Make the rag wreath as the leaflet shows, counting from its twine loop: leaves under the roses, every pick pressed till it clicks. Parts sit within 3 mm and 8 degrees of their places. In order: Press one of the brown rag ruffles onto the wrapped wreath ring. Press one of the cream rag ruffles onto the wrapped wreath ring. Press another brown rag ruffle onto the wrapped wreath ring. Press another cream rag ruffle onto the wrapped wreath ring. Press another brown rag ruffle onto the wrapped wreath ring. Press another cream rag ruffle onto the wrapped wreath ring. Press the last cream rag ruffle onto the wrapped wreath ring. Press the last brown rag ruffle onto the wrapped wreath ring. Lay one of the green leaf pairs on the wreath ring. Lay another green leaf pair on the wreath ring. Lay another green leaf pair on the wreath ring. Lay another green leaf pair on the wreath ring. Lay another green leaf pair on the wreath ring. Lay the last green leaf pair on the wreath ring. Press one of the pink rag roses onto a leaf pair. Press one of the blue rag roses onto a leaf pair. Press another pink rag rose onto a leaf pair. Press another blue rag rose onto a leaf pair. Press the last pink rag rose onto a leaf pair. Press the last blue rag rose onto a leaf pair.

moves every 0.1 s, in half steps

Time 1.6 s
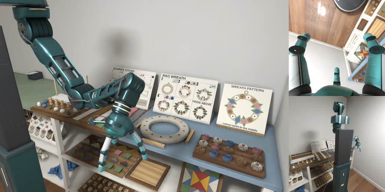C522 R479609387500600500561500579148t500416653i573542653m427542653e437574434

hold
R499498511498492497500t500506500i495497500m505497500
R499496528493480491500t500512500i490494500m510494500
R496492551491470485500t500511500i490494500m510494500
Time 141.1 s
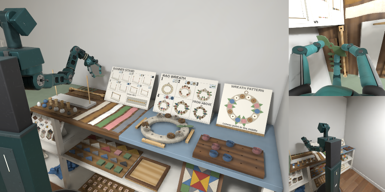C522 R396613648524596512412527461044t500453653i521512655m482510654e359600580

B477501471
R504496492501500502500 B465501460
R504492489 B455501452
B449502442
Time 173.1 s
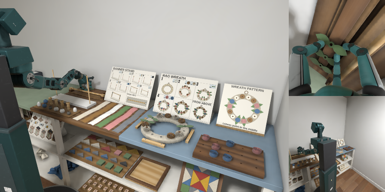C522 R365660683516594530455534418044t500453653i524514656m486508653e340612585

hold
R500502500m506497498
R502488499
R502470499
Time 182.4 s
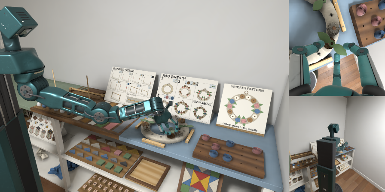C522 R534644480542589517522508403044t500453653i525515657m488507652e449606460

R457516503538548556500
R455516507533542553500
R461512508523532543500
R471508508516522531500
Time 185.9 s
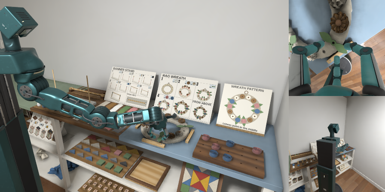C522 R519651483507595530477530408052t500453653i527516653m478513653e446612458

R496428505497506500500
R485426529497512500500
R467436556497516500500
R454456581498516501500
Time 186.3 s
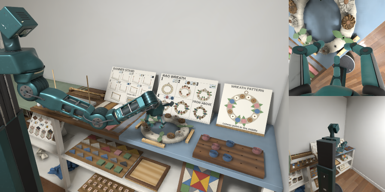C522 R515637491510596527469529409052t500453653i527516653m478513653e445615462

R447476592498512501500
R447488594500510500500
R447492594500508500500
R452496585500506500500
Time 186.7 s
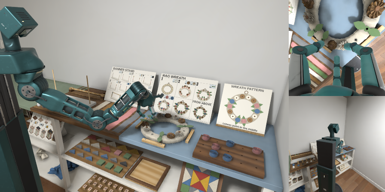C522 R505634509512596526463528412052t500453653i527516653m478513653e440625475

R459498572500506500500
R470500556500506500500
R479500539
R487500520
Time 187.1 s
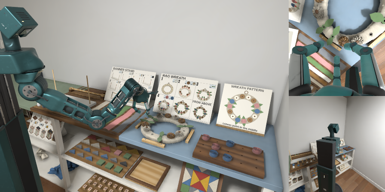C522 R498634522513596525459528413052t500453653i527516653m478513653e436629482

hold
R500500500500500500500
hold
B499500499
B495500493
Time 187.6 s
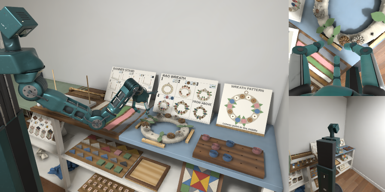C522 R497634523513596525459528413052t500453653i527516653m478513653e435629483

B486500481
R498498497 B476501467
B466501454
B458502444
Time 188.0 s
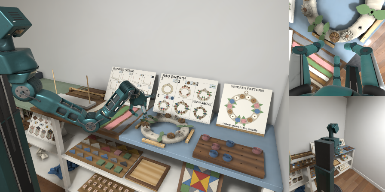C522 R493634509515596523452528417052t500453653i527516653m478513653e427629475

R496496498 B451503436
R499498498500502500500 B447503429
B444504427
R498500501 B443504424
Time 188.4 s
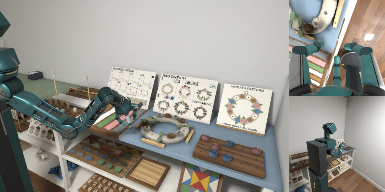C522 R475634479520596520435528429052t500453653i527516653m478513653e404629459

B444504427
B448504432
B452503438
B459502447
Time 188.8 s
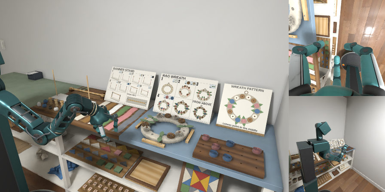C522 R451634453524596515422528445052t500453653i527516653m478513653e378629449

R504502502 B467502457
B476501468
R506502501 B486501483
R505502504 B494501495
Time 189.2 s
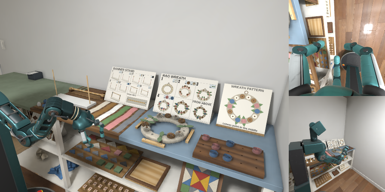C522 R438634443525596512417528453052t500453653i527516653m478513653e365629446

B493501500
B485501500
B474501500
B465501502
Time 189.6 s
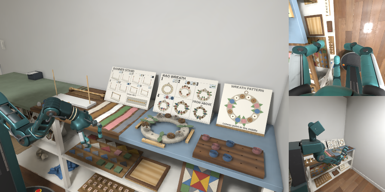C522 R436635444525596513416528453052t500453653i527516653m478513653e360629449

B457500504
B450500504
B443500502
B438500501
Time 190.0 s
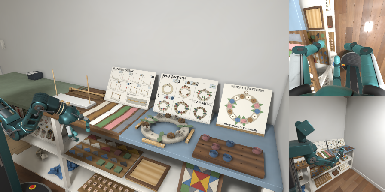C522 R416634457525596512416528453052t500453653i527516653m478513653e342629461

B434500501
B432500501
B431500501
R500502500500498500500 B431500501
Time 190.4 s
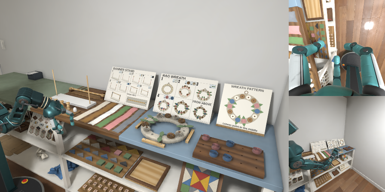C522 R391634473525596512416528453052t500453653i527516653m478513653e317629476

R502502499 B432500501
B435500501
B440500501
B446500501
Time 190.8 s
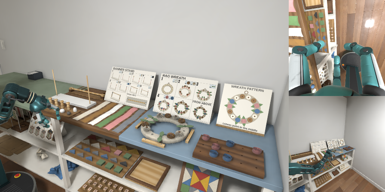C522 R366634488525596512417528452052t500453653i527516653m478513653e293629491

B453500501
B460500501
B468500501
B478500500
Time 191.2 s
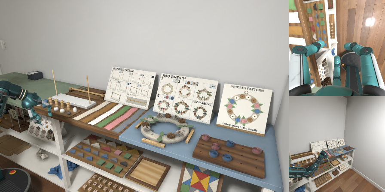C522 R353634497525596513417528452052t500453653i527516653m478513653e278629500

B487500500
B496500501
B502500505
B504500512
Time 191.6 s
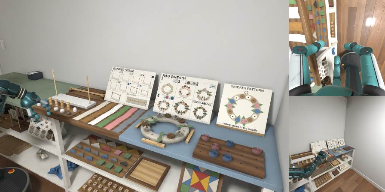C522 R349634500525596513417528452052t500453653i527516653m478513653e276629503

B505500522
R500498503 B507500532
B510500541
B511500548
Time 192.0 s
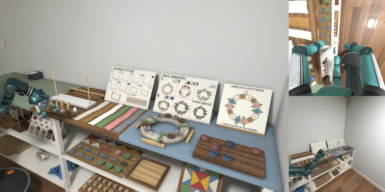C522 R355634514524596515422528444052t500453653i527516653m478513653e282629509

R503502500 B512500555
B514500562
R498498504 B515501568
R500500503 B516501573
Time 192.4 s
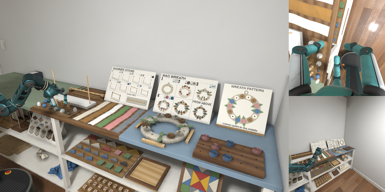C522 R362634541520596519434528431052t500453653i527516653m478513653e291629523

B517501576
B517501578
R500500500 B517501581
B518501582
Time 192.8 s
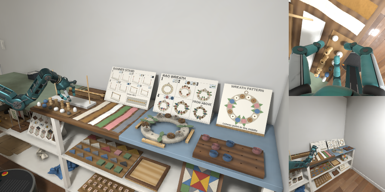C522 R364634577515596523452528417052t500453653i527516653m478513653e299629543

B519501582
B518501581
B517501580
B517501576
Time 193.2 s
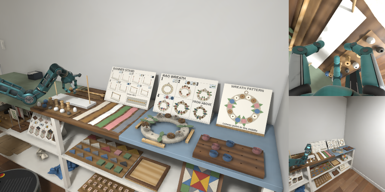C522 R358634609510596526471528409052t500453653i527516653m478513653e302629565

B516501572
B515501567
B513501561
B512501554
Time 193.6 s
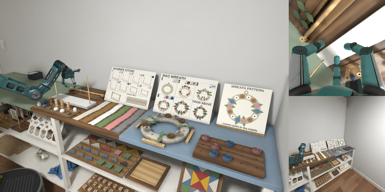C522 R344634642504596528493528404052t500453653i527516653m478513653e301629583

B511501547
B509501539
R502500499 B507500531
B505500522
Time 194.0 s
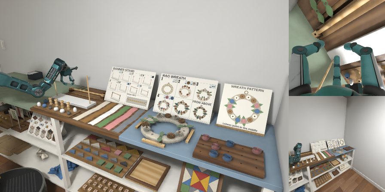C522 R335634657500596528504528404052t500453653i527516653m478513653e298629594

R500498497 B503500514
R502498496
hold
hold
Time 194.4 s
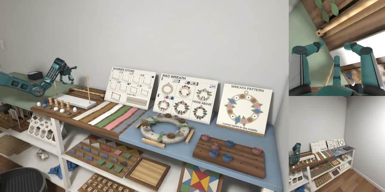C522 R332634661499596528507528404052t500453653i527516653m478513653e298629596

hold
hold
R510500513500504500500
R521500527500510500500
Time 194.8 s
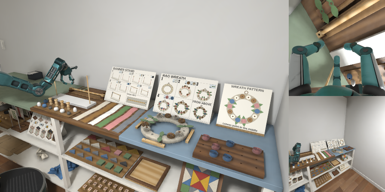C522 R334634662500596528505528404052t500453653i527516653m478513653e298628596

R533500543502516499500
R543502555502520499500
R553504568503526498500
R558510574503530498500
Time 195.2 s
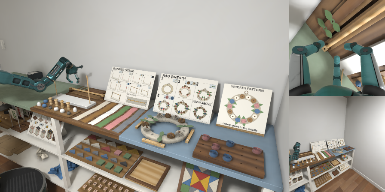C522 R344635675505596528489529405052t500453653i527516653m478513653e299621602

R553526568506532498500
R544542557506534498500
R532558541506532498500
R520564525508528497500
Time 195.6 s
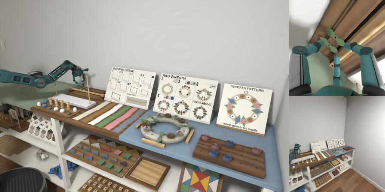C522 R352645686511595529468532411052t500453653i527516653m478513653e298615607

R510558513505520496500
R504542505503514498500
R500522500
hold
